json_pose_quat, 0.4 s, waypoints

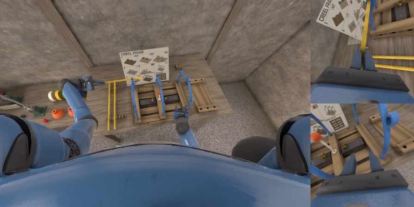R 427 -180 141, 81 -11 -57, -14 -99 0, 40. L 611 405 205, 52 -63 -58, -81 -14 -57, 13. Base. Head 0 63. Camera 93 0 874, 45 0 -89, 0 -100 0
{"right": {"position": [0.427, -0.180, 0.141], "rotation": [0.032, 0.884, -0.064, 0.461], "gripper": 0.040}, "left": {"position": [0.611, 0.405, 0.205], "rotation": [0.023, 0.601, -0.655, 0.456], "gripper": 0.013}, "base": [0.000, 0.000, 0.000], "head": [0.002, 1.099]}

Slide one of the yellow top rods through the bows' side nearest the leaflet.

{"right": {"position": [0.427, -0.179, 0.141]}, "left": {"position": [0.631, 0.288, 0.204], "rotation": [0.024, 0.600, -0.655, 0.458], "gripper": 0.000}, "head": [0.000, 1.100]}
